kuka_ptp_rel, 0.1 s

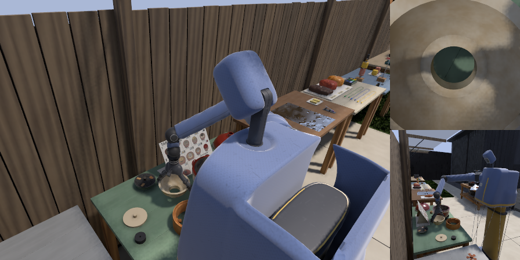R joints 84 41 -113 102 -65 -10 126, 698 -240 111, -1 0 -100, 91 40 -1, 152, tips 0 -110 164, 15 106 168, -15 107 168. Torso joints 860. Base. Camera -228 479 1211, 62 -59 -51, -67 -74 3

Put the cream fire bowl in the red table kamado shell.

PTP_REL {A1 0.10, A2 0.00, A3 -0.13, A4 0.08, A5 0.06, A6 0.03, A7 0.07}
